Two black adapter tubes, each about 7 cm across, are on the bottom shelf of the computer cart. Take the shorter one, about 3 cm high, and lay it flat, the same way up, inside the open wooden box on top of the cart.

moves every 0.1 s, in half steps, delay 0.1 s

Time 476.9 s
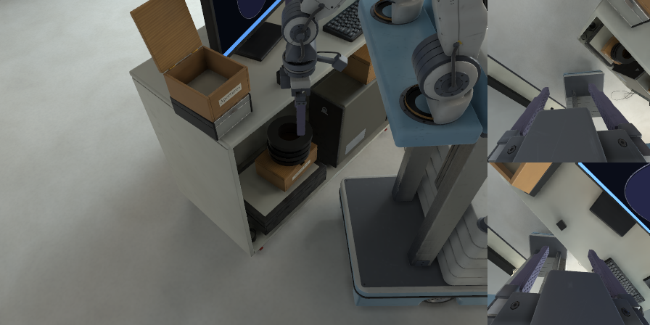C551 R512655519500600500501500600080e571549506 L513665414500600500502500600080e565550411

hold
R500508489500498500500 L501500491500496500500
R500520472500494500500 L502500478500492500500
R498540447500490500500 L504500457500484500500
R496556422500484500500 L504500440500476500500
R496570405500482500500 L507500431500472500500
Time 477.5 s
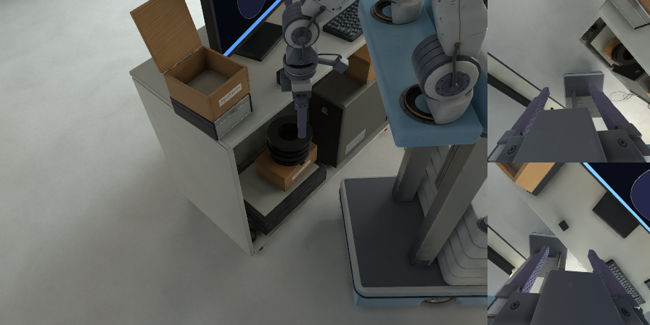C551 R512659514500600500498500600080e568549505 L513665410500600500496500600080e566550410

R494576395500480500500 L506500429500470500500
R495580390498478501500 L505500438500474500500
R494580388498478501500 L504500451500480500500
R496582387498478501500 L502500467498488501500
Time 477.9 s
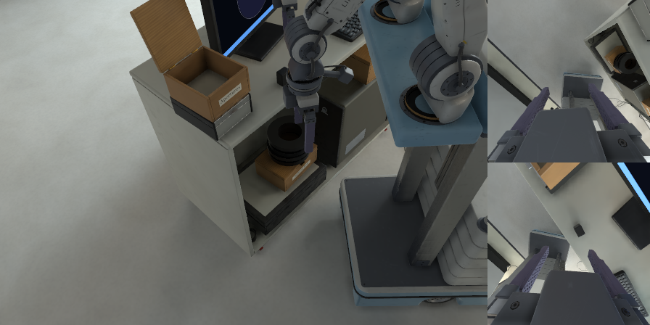C551 R511672496500600500486500599080e557553499 L514665398500600501480499598080e566550407

R496582387498478501500
R494582388498478501500
R492582389498478501500
R488582390498478501500
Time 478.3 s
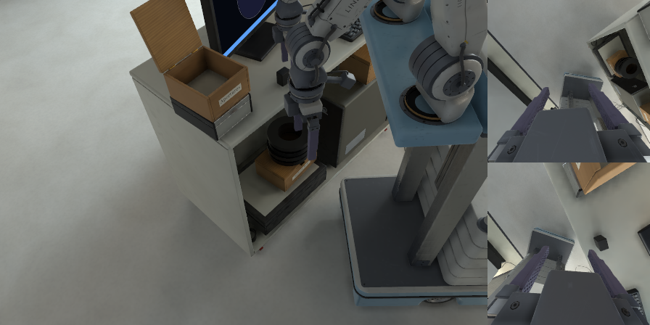C551 R510685477500600500473500596080e545560488 L514665395500600500476500597080e566550406

R486584391500476500500
R483586393498476501500
R479588394498476501500
R472590397498478501500
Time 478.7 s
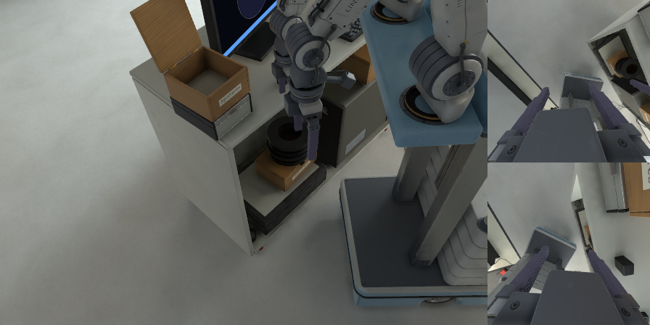C551 R507702457500600500459500591080e535572473 L514665395500600500476500597080e566550406

R467592401500478500500
R462590410500478500500
R458586422498480501500
R458572439498482501500
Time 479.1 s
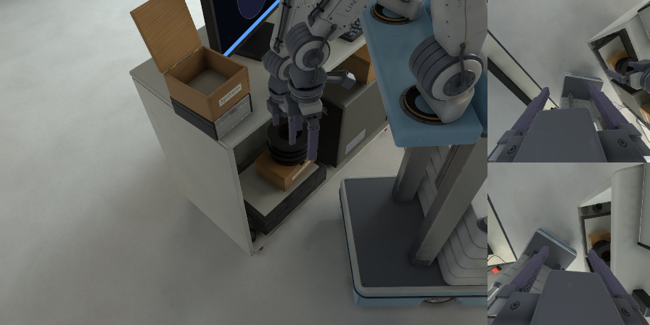C551 R502715443500600501449499586080e528588461 L514665395500600500476500597080e566550406

R465556456498486501500
R476536473
R488518486
hold
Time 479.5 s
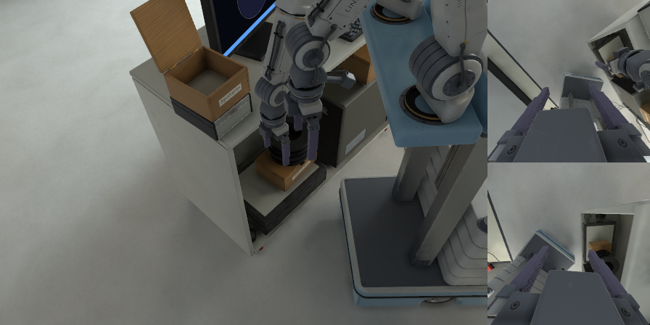C551 R497725435500600500442500582080e525597457 L514665395500600500476500597080e566550406

hold
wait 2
R500502500 L500504500
R500510500e500510500 L500510500e500510500
R500518500e500518500 L500518500e500520500
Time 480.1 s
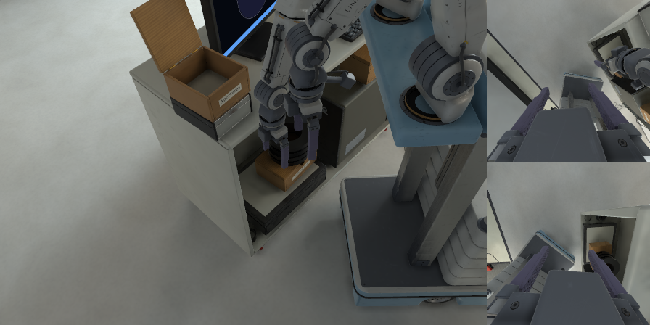C551 R496725435500600500442500582080e525598457 L514665395500600500476500597080e565550406

R500528500e500528500 L500526500e502530499
R500534500e500534500 L500532500e502536499
R500542500e500542500 L500542500e500544500
R500550500e500550500 L500550500e498550501
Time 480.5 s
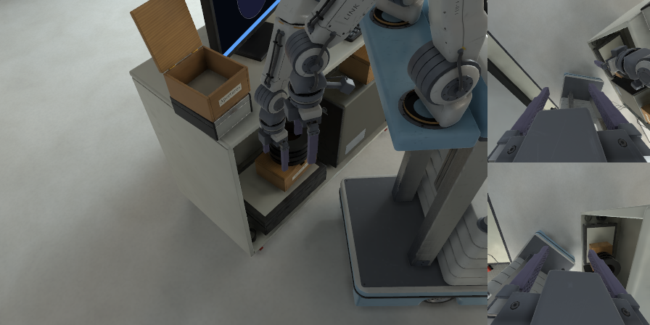C551 R496730435500600500442500582080e525603457 L514670395500600500476500597080e566556406

R500556500e499556498 L500558500e496554500
R500564500e497562499 L500564500e490556497
R500562500e497560499 L501562502e493556499
R500560500e497558499 L501558502e495554498
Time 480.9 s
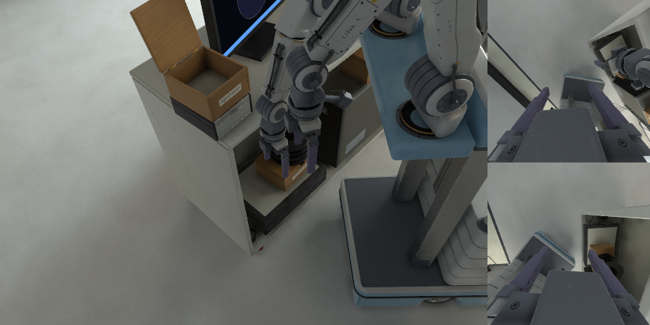C551 R496740435500600500442500582080e525613456 L514680395500600500476500597080e564565406

R500550500e500550500 L500550500e500552500
R500548500e500550500 L502550499e500552500
R500550500e500550500 L500550500e500552500
R500548500e500550500 L500550500e500552500
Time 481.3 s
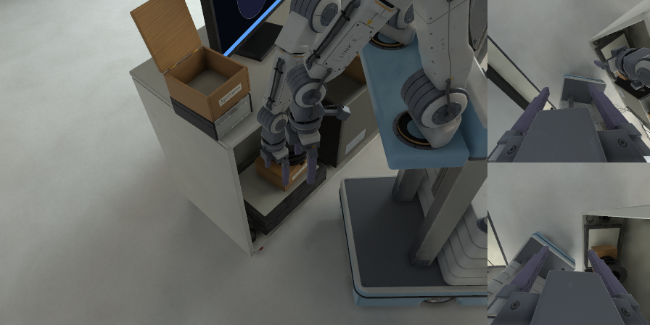C551 R496749435500600500442500582080e525622456 L514689395500600500476500597080e564574406

R500552500e500552500 L500550500e500552500
R500550500e500550500 L500550500e500552500
R500552500e500552500 L500552500e497552499
R500552500e500552500 L500552500e497552499
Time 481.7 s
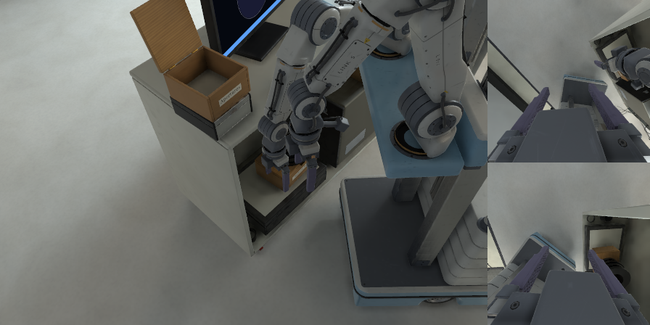C551 R496758435500600500442500582080e525631456 L514698395500600500476500597080e564582406

R500550500e500552500 L500552500e500552500
R500550500e500550500 L500550500e502552499
R500550500e500550500 L500550500e502552499
R500550500e500550500 L500548500e500552500
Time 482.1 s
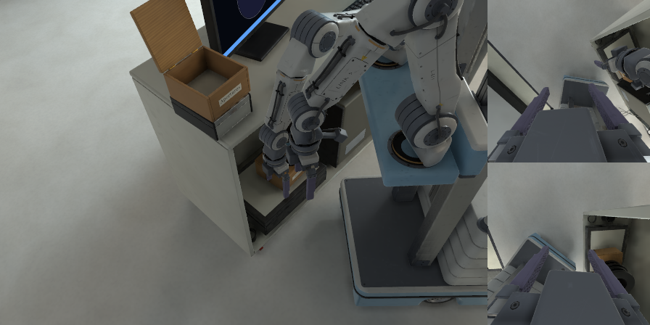C551 R496766435500600500442500582080e525639456 L514706395500600500476500597080e564591406

R500550500e500550500 L500550500e500552500
R500550500e500550500 L500550500e500552500
R500550500e500550500 L500550500e500552500
R500550500e500550500 L500550500e500552500
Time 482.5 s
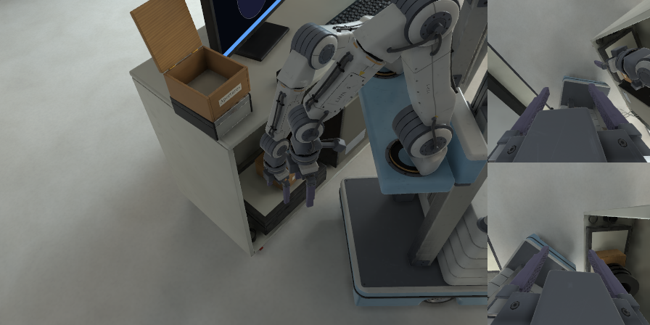C551 R496775435500600500442500582080e525648456 L514715395500600500476500597080e564600406

R500550500e500550500 L500550500e500552500
R500550500e500550500 L500550500e500552500
R500550500e500550500 L500550500e500552500
R500554500e500552500 L500552500e497552499
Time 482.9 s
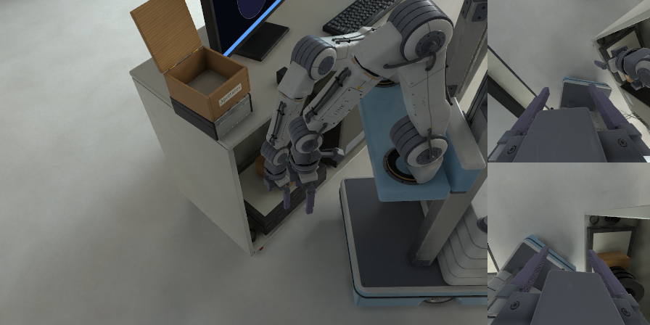C551 R496783435500600500442500582080e525657456 L514724395500600500476500597080e565608406

R500552500e500552500 L500552500e497552499
R500552500e500552500 L503552501e500552500
R500552500e500552500 L503552501e500552500
R500550500e500550500 L500550500e500552500
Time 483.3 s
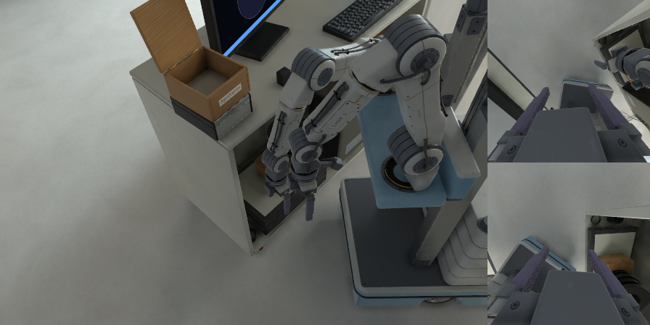C551 R496792435500600500442500582080e525665456 L514732395500600500476500597080e564617406

R500550500e500550500 L500550500e500552500
R500550500e500550500 L500550500e497552499
R500548500e500548500 L500548500e500550500
R500548500e500548500 L500548500e500550500
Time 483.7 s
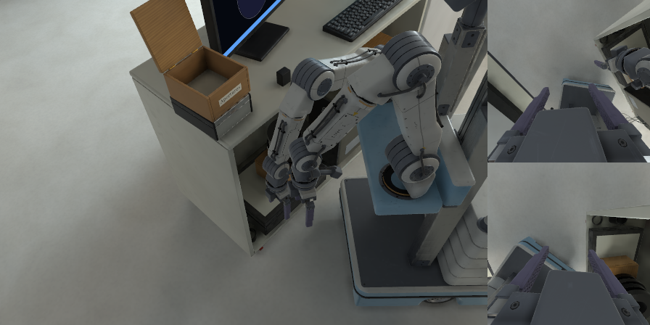C551 R496801435500600500442500582080e525674456 L514741395500600500476500597080e564625406

R500550500e500550500 L500550500e500552500
R500552500e500552500 L500552500e500552500
R500550500e500552500 L500550500e500552500
R500550500e500550500 L500550500e500552500
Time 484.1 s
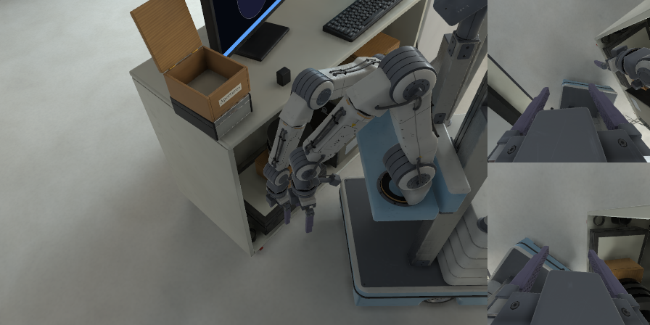C551 R496809435500600500442500582080e525683456 L514749395500600500476500597080e564634406

R500550500e500550500 L500550500e500552500
R500552500e500552500 L500552500e500552500
R500550500e501550502 L500548500e502552499
R500544500e503546501 L500544500e505550502
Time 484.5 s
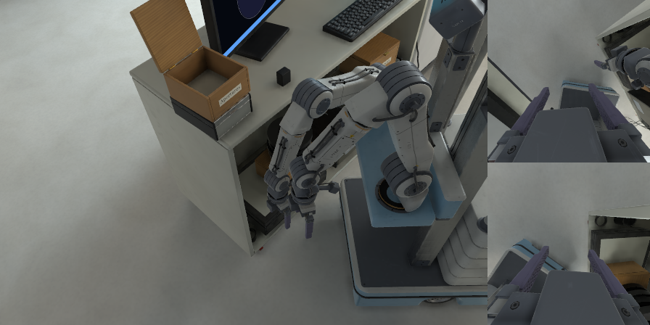C551 R496818435500600500442500582080e525691456 L514758395500600500476500597080e565643406

R500534500e503538503 L500534500e510546503
R500526500e503528503 L500526500e507536501
R500518500e503520501 L500518500e503524501
hold
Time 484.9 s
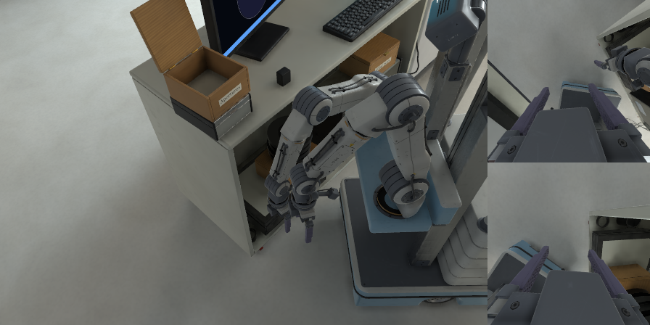C551 R496824435500600500442500582080e525697457 L514764395500600500476500597080e566649406

hold
hold
hold
R500508500e500508500 L500508500e497508499
R500522500e500520500 L500520500e498520501
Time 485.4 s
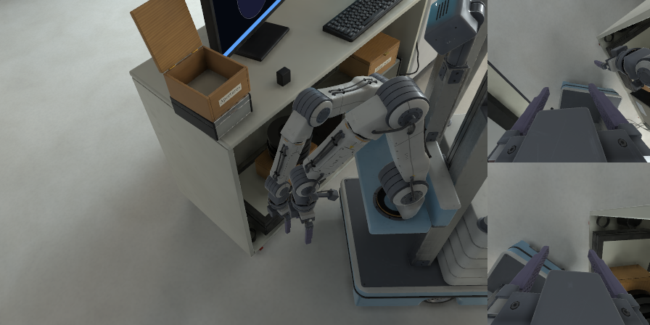C551 R496825435500600500442500582080e525697457 L514765395500600500476500597080e566650406

R500538500e500538500 L500538500e497536499
R500554500e497552499 L500554500e495548498
R500564500e497560497 L500564500e490554497
R500562500e497560499 L500562500e493554499
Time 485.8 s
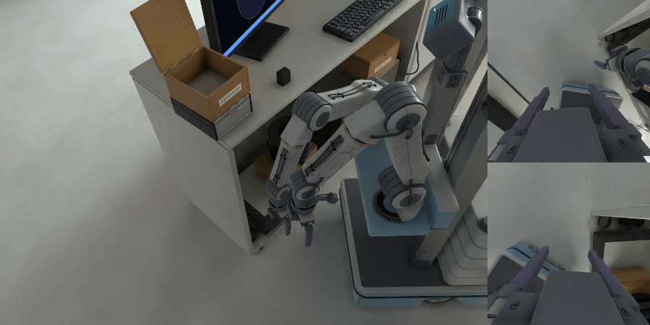C551 R496831435500600500442500582080e525705457 L514771395500600500476500597080e565657406

R500556500e500554500 L503556501e497554499
R500550500e500550500 L500550500e500552500
R500550500e500550500 L500550500e500552500
R500548500e500548500 L500548500e500552500
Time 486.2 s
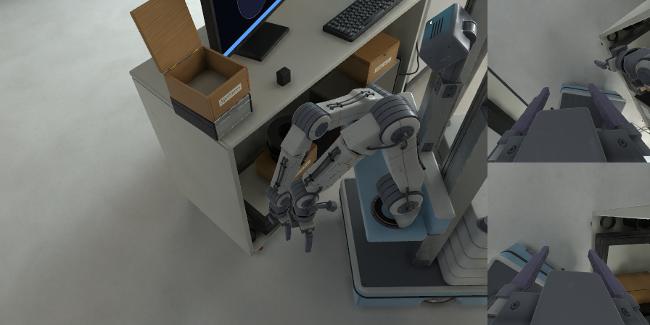C551 R496841435500600500442500582080e525714456 L514781395500600500476500597080e564666406

R500550500e500550500 L500550500e500552500
R500550500e500550500 L500550500e500552500
R500552500e500552500 L500552500e500552500
R500546500e503546501 L500546500e504552500
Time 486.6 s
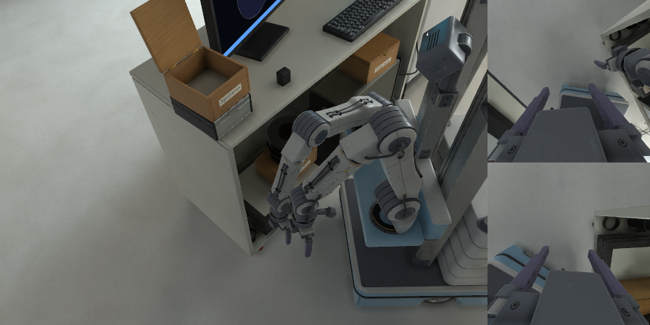C551 R496850435500600500442500582080e525723456 L514790395500600500476500597080e565674406

R500532500e503536503 L500532500e510544503
hold
hold
hold
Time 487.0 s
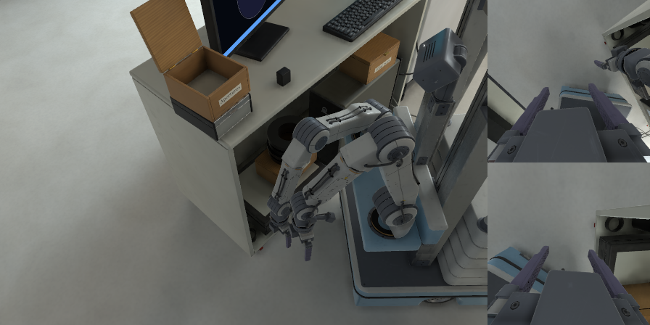C551 R496855435500600500442500582080e525727457 L514795395500600500476500597080e566680406

hold
R489520511499500503500
R478542520
R462570535498500505500
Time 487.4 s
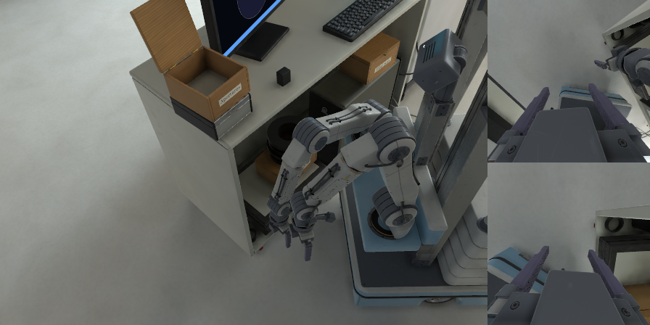C551 R495857436499600500442500582080e524729457 L514795395500600500476500597080e566680406

R451590544496500506500
R443604555494500507500
R438608560493500509500
R433604564
